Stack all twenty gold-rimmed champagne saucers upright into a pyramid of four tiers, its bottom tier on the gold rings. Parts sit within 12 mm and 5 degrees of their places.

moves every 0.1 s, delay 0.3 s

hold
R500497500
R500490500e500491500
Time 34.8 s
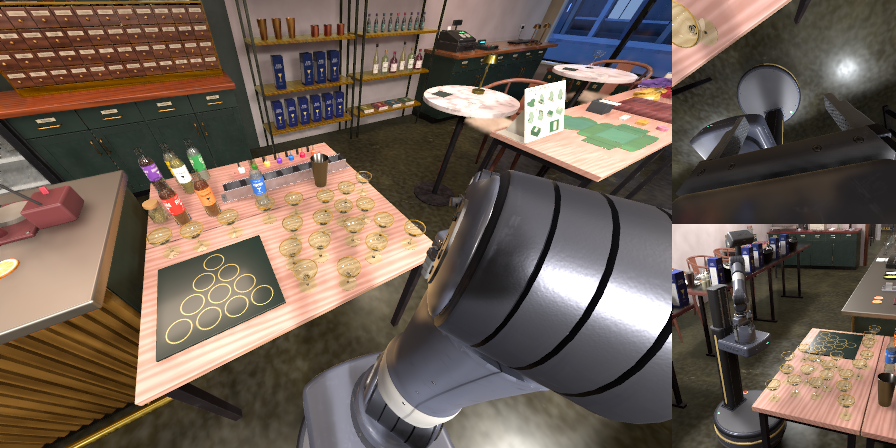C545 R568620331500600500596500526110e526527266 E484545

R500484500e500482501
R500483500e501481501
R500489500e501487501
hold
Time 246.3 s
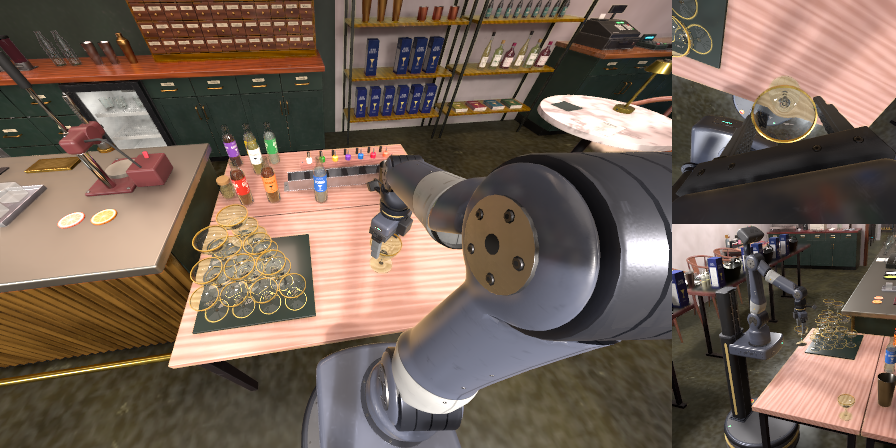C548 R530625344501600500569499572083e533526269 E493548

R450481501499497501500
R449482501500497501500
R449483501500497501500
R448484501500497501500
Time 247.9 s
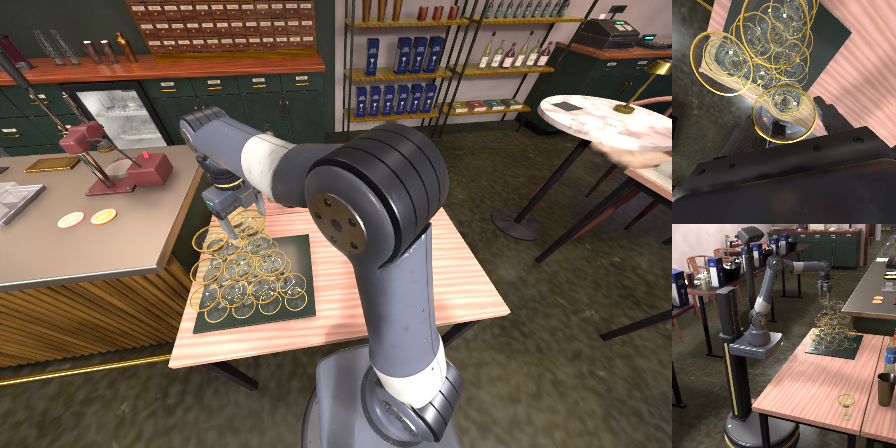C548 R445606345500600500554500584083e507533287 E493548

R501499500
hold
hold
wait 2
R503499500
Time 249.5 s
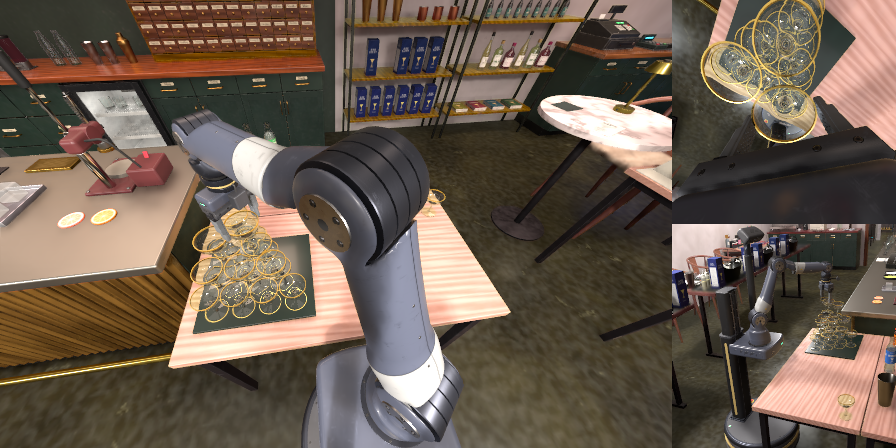C548 R442607346500600500554500584083e504534289 E493548

R502509500
R502505500
R501503500500500500511
hold
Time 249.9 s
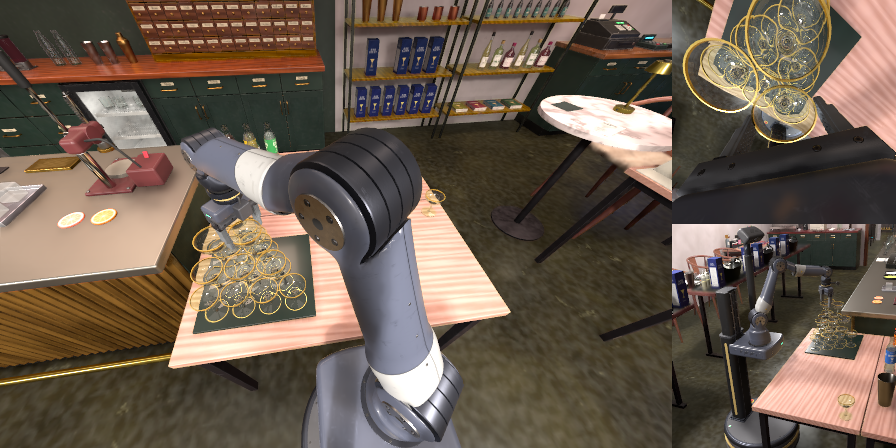C548 R442615345500600500554500584083e503535290 E493548

hold
R501499499
hold
hold
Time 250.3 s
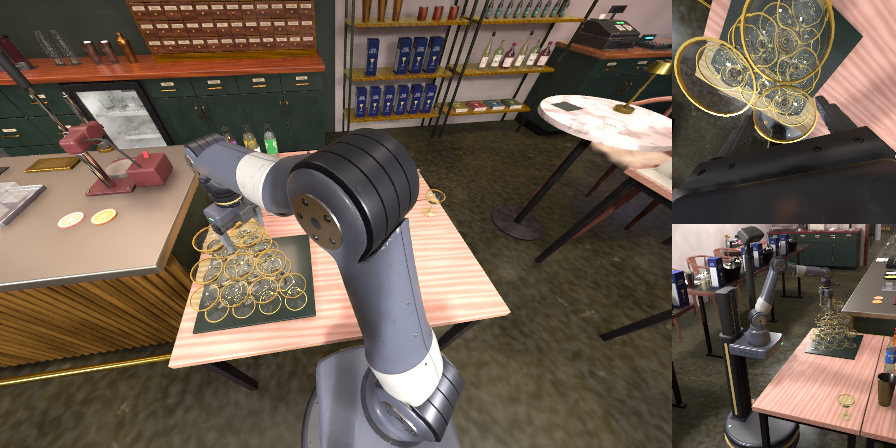C548 R442617346500600500554500584092e503535290 E493548

R502491500
R503482500
R507473503
R514468508500501500505
R528473516501502501500
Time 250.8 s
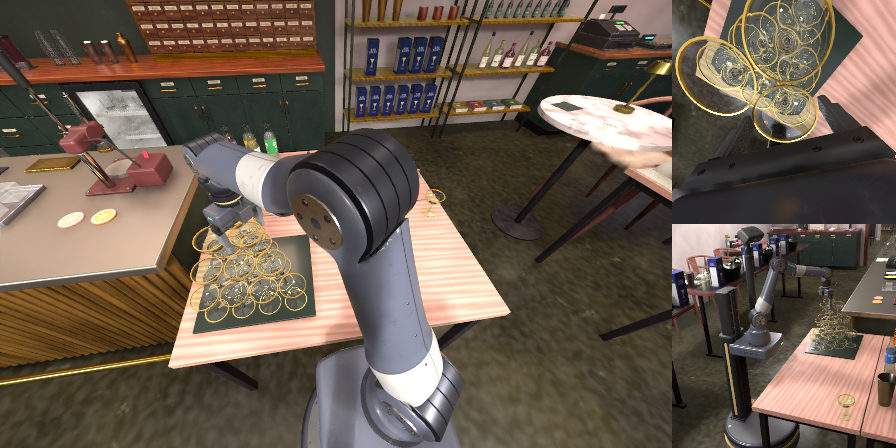C548 R442616345500600500554500584094e503535290 E493548

R540483523502503501500
R546492527502504501500
R548498529503506502500
R549503529504507502500
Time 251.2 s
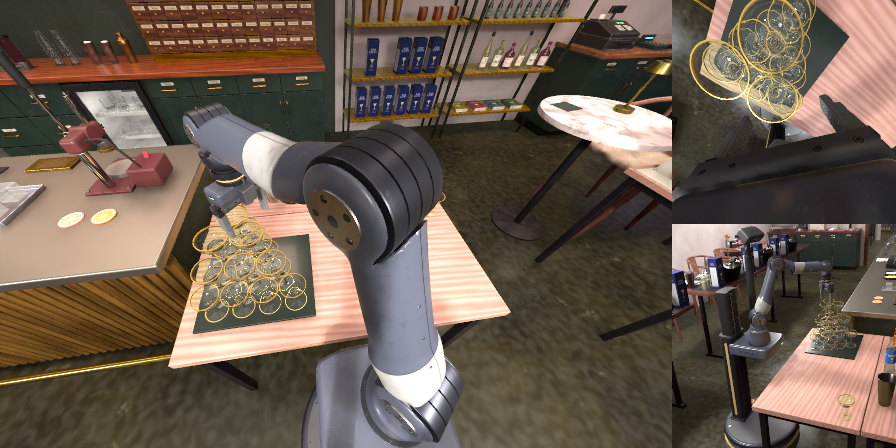C548 R448604349499600501555500584099e508533289 E493548

R548506527504507502500
R548510528504508502500
R546513528504508502500
R546516528505508502500
